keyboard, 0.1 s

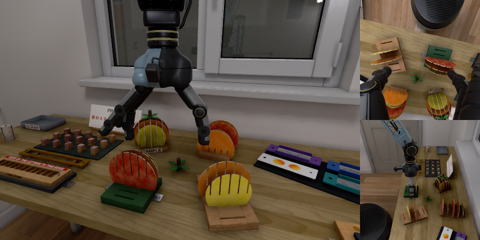R -32 177 400, 0 100 -3, -99 0 16, 142, tips 0 -84 176, 30 124 158, 0 81 178, -30 121 161. Camera 344, 0 34 94, 100 0 0

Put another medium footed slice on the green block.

> d22 s3 q2 x1
